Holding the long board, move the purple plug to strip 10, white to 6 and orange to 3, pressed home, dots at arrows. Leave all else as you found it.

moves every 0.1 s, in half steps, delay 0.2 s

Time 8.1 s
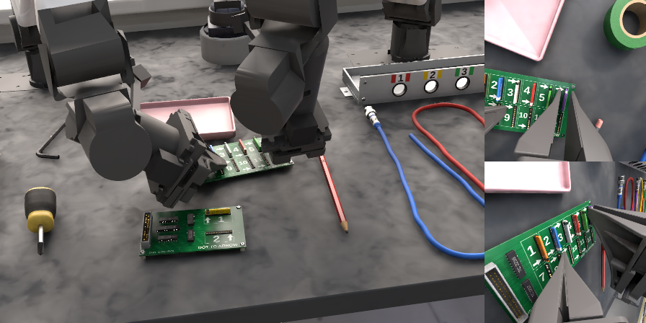C533 R490603405573563526563423513000 L506601418493593536596497528013

hold
L498496498500500502487
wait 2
L495498497
hold
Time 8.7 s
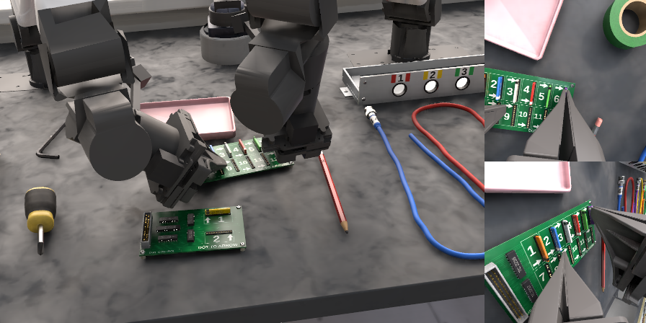C533 R490603405572564526563423513000 L506600418494593536596496527002

hold
L492472506501498506500
L491450514502498509500
L490436518504496511500
L491424521506496512500
L490416524505496513500
L489408528507494514500
L489408528
L491432521504496511500
hold
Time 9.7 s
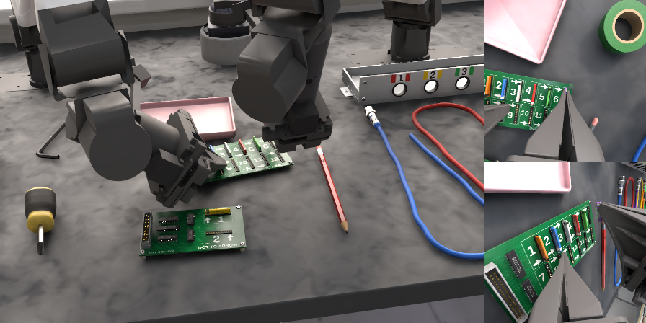C533 R490603405572564526563423513000 L506595420491592537596498528002

L493472505
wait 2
L493480486480530514500
L494484472463562520500
L494486462453590526500
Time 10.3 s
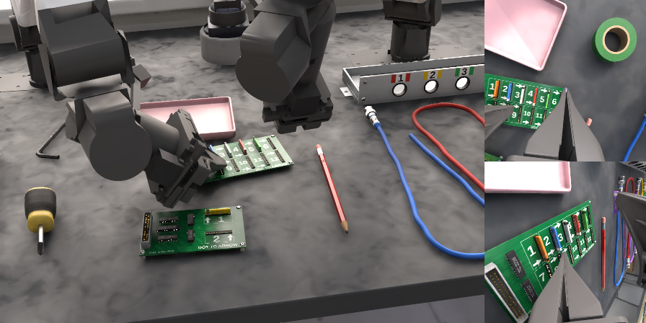C533 R490603405572564526563423513000 L506592422489592539596499529002

L492488455446608529500
L496490456446622529500
L502494455450632523500
L508496455450646520500
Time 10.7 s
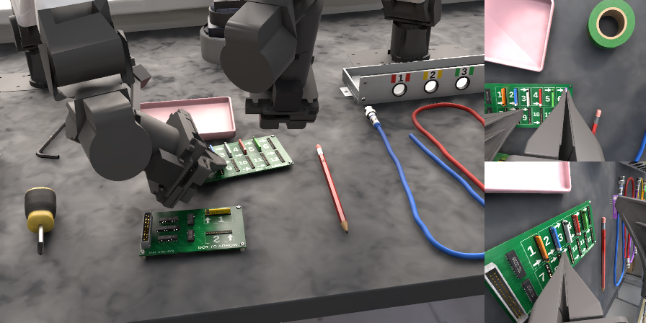C533 R490603405572564526563423513000 L505592420492595530600509497002

L509496451449658517500
L508492448451666516500
L507490450455672510500
L506488448460672503500
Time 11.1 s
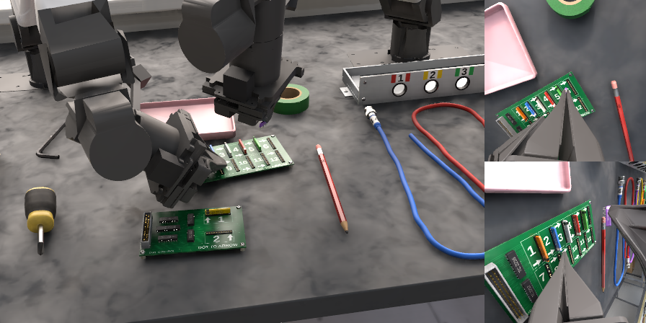C533 R490603405572564526563423513000 L505594417497598518584513448002

L500488445464672496500
L492484443466672488500
L487482442465672482500
L479478446466670476500
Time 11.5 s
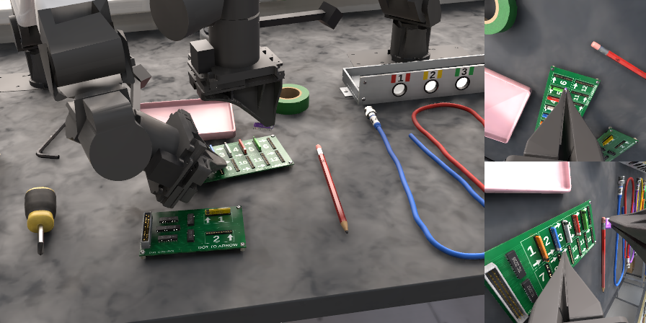C533 R490603405572564526563423513000 L506594414501600503528503404002

L473478449467664474500
L468478450469654473500
L466480451471642473500
L463482455472628471500
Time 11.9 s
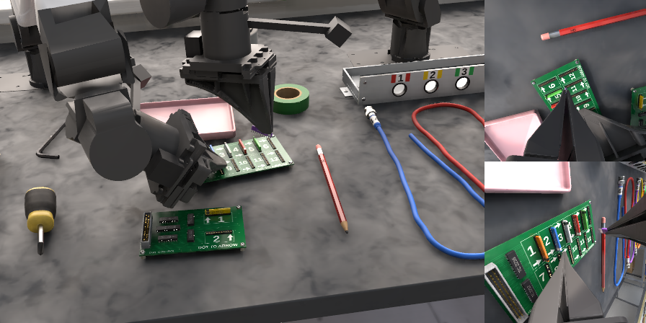C533 R490603405572564526563423513000 L505595410507599490457494410002

L462486459474614471500
L465490465475592474500
L469492473478568481500
L480492481482540490500
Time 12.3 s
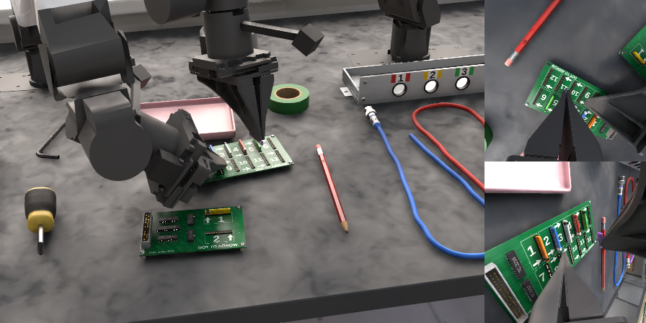C533 R490603405572564526563423513000 L502595406509597477414496449002

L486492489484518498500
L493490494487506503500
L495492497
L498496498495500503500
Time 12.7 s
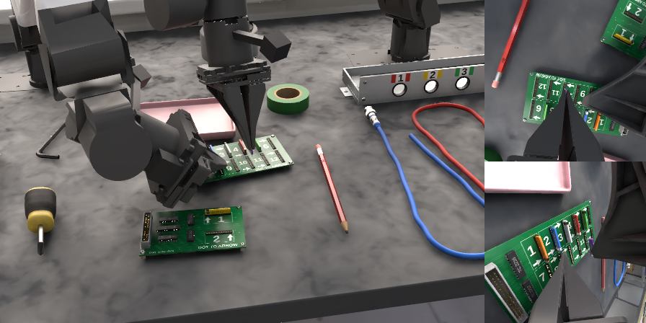C533 R490603405572564526563423513000 L500597403511595470404502471002

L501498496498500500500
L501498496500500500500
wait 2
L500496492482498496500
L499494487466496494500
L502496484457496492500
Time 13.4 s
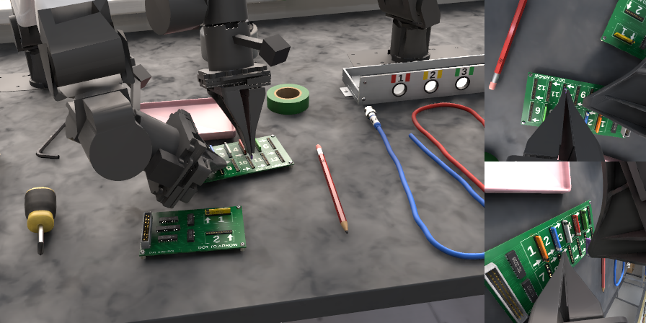C533 R490603405572564526563423513000 L500598403511594469404501471002

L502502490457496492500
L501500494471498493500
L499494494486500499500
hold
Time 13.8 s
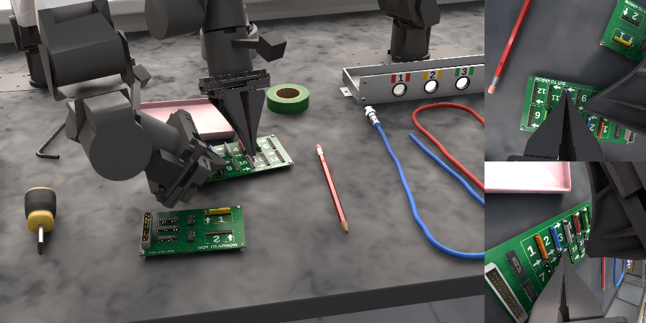C533 R490603405572564526563423513000 L500599403514590459404502472002

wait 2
L498490491494500501500
L497488487491500502500
L498490489493500503500
L499494494498500502500
L498496498
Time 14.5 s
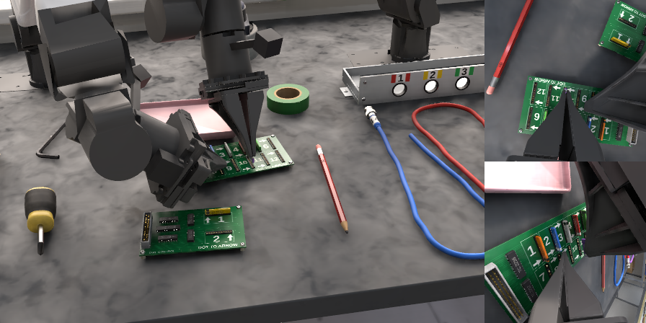C533 R490603405572564526563423513000 L500599403515588455404501472002

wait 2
L502496498497496503500
L503496497497492505500
L503496497497494503500
L501496496498496502500
L500496498498498502500
hold
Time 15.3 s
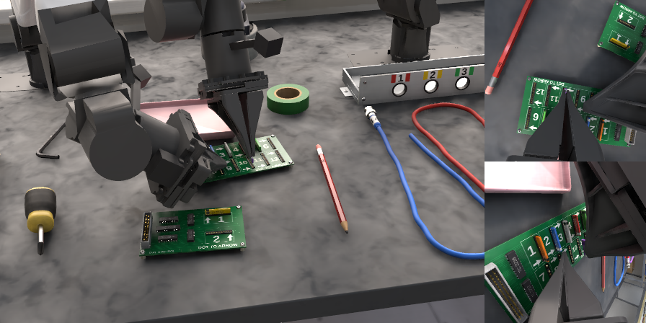C533 R490603405572564526563423513000 L500599403514588454404501471002

hold
L504512499500500498500
L506524501503500495500
L508530502504500493500
hold
L508530502
L506524501503500495500
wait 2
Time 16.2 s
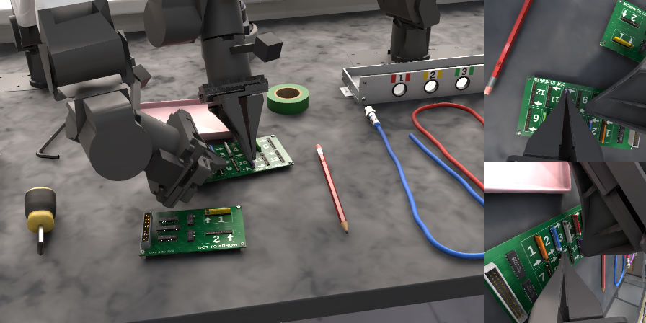C533 R490603405572564526563423513000 L500601403516588456404503471002

L515548524516500491500
L527576545532502487500
L542610575549502482500
L557640603565500478500
L565656619573500476500
L571666631579498475500
L570666633581498475500
L566656624575498476500
L543614583553500483500
L518564537525500491500
L505518505504500499500
L496480483489498504500
L497484485491498502500
L501494494498500500500
L500500498
hold
hold
L500502498500500500512
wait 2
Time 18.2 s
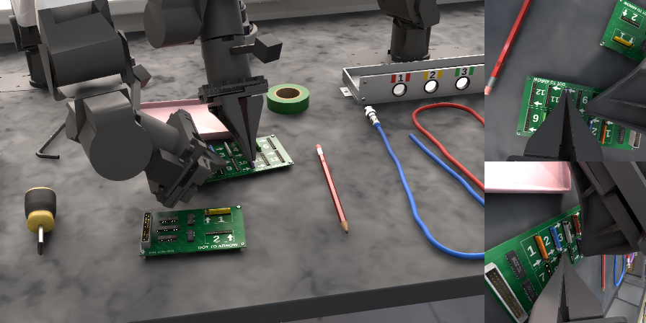C533 R490603405572564526563423513000 L500601403516588455404502471002

hold
R425636506487494557500 L500488498498500500500
R446606504490496543500 L498466500497498497500
R465570502493498529500 L498454500495498495500
R483534502496498516500 L496452499
R492500500501500506500 L495456495495496497500
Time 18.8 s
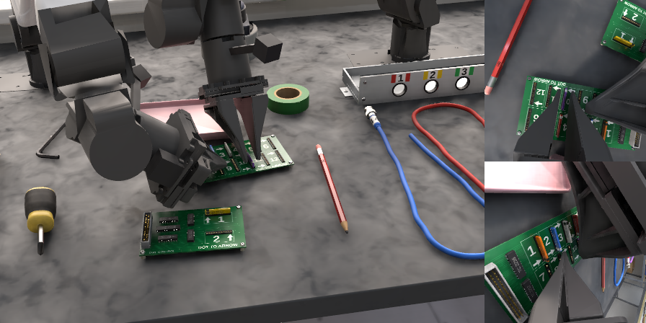C533 R490603405573564526563423513000 L500601403516588455404503471014

R494468499506500499500
R489456495509500498500 L495480505497496497500
R483458494506498501500 L489494512497496495500
R468466489500498502500 L476502523
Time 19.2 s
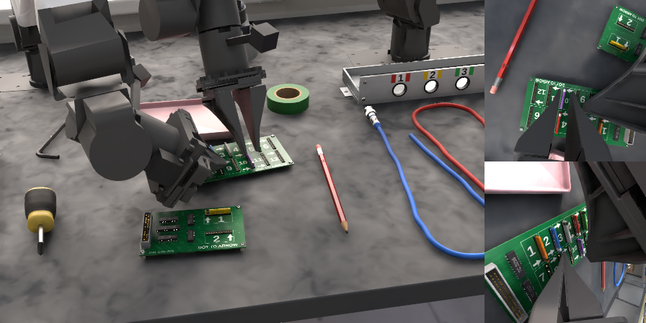C533 R490602405573563527562423511000 L500597403518588455404504471014

R446480486497498505500 L464506533496498499500
R437492488 L461512536496498499500
R443498489496498501500 L468516534496498499500
R460490487489498495500 L478516524
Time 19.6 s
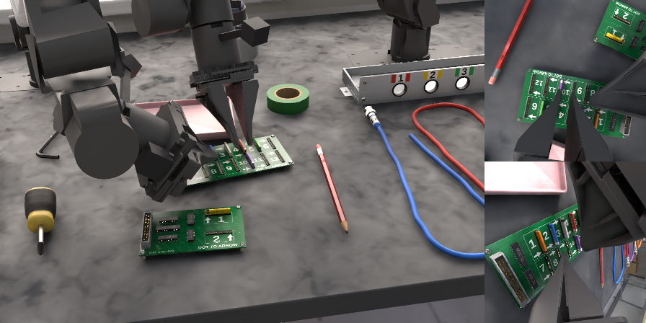C533 R487599404572563528563423510000 L497597406518587454404504471014

R481476485480498487500 L492516510494496499500
R494474488 L498516502492496498500
R501486496489498493500 L501516496
R505492497497500497500 L499510496492498500500
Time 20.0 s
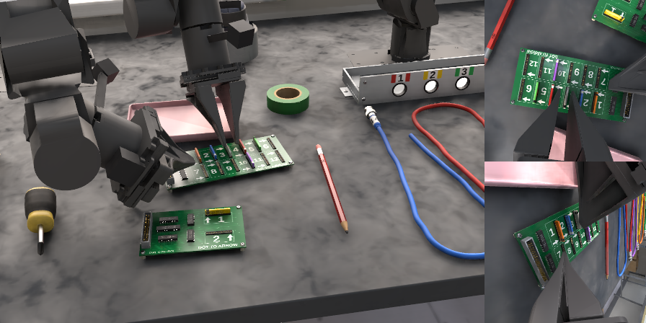C533 R481599402573563527563423511000 L493599410517587454404504472014

L497500495496500501500
L498494498498500502500
L500494498
hold
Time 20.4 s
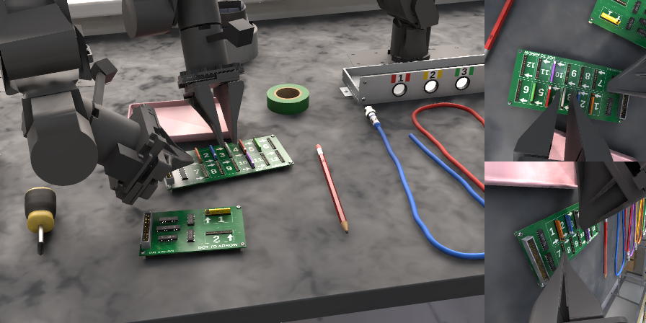C533 R481599402573563526562423512000 L493599409516587453404502471014

hold
R502518500502500500500
R499536504504500501500
R499546504
R499552506
R500546510505498497500 L500502498498500502500
R500534508501496494500 L500508498
R491534502497496503500 L502512498497500503500
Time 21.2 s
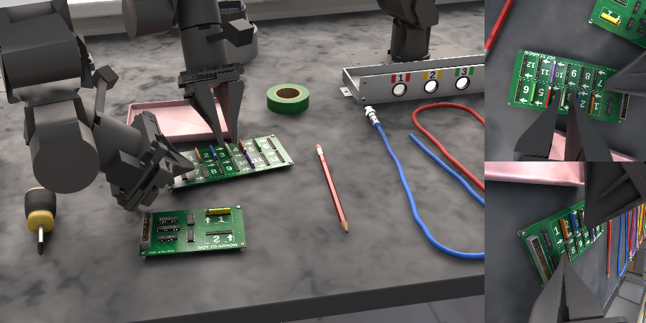C533 R481602402573563526563423512000 L493599409516587453404502471014

R478550499494494519500 L502516500
R462578497491492533500 L499520504502504502500
R441610497486490546500 L494520507503508503500
R423642497483488558500 L493510503502506502500
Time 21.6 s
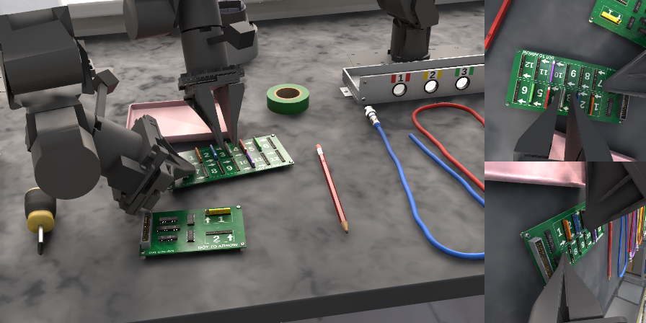C533 R481602402574562526561422513000 L493600409516587453404501471014

R406666497480484569500 L496500501500502502500
R404670499480484569500 L498496500
R404670499480484569500
R404668499480484569500
hold
L498496500500500502487
hold
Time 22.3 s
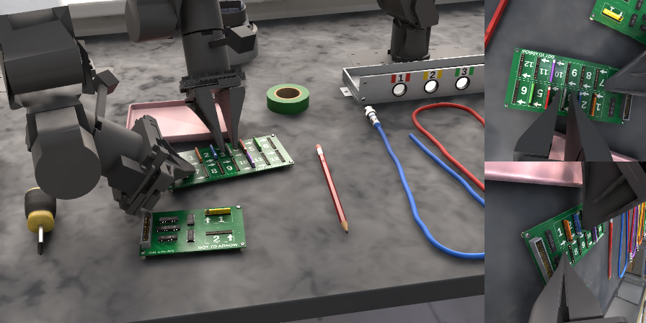C533 R481603402572564526563423513000 L493601409515587452404501472014

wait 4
L494468488488500506500
L493442478480498508500
L490426471475498511500
L487412466471496512500
L486402462466496513500
L485394460464496514500
L485392458462496514500
L484400462466496515500
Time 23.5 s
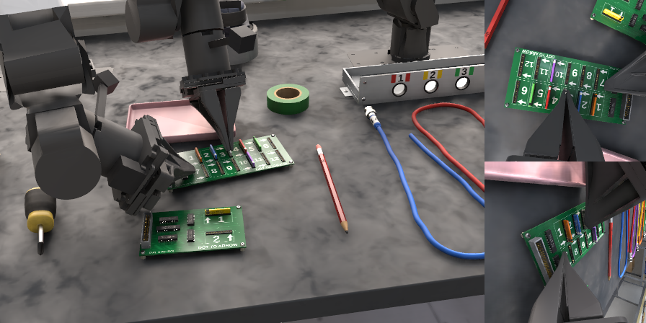C533 R481603402572564526563423513000 L493600409515587452404500471002

hold
hold
hold
hold
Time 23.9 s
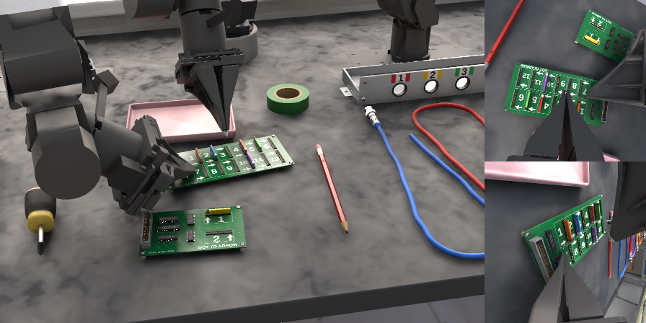C533 R481603402572564526563423514000 L492591405512581442405494471002

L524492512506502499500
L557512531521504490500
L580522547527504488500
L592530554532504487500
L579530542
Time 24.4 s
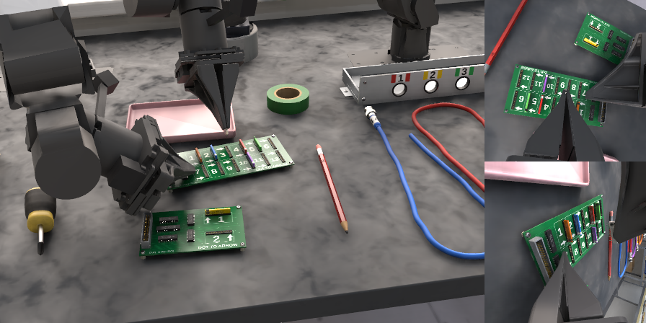C533 R481603402572564526563423514000 L493591405513581442405494470002

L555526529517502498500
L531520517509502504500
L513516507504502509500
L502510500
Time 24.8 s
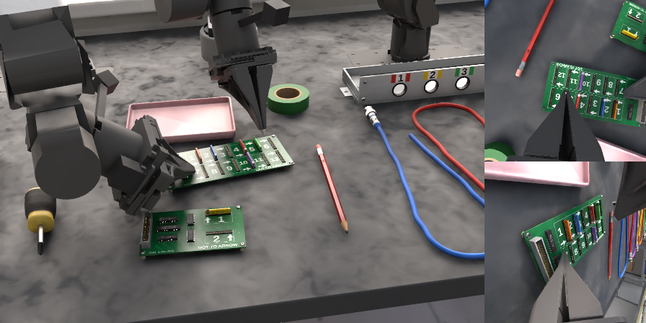C533 R481603402572564526563423514000 L505595411518586452405504470002

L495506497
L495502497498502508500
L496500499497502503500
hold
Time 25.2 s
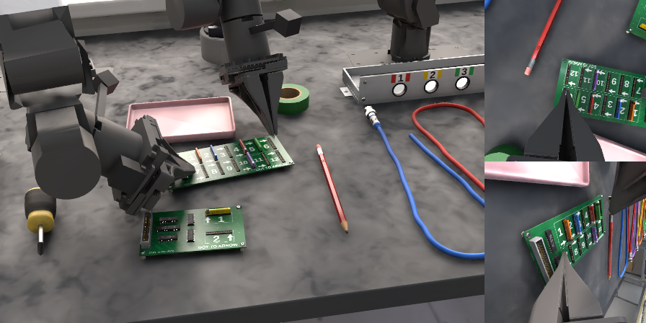C533 R481603402572564526563423514000 L508598413518587454405504471002

hold
L503504495
L508510490498504500500
L510514490
L510514490
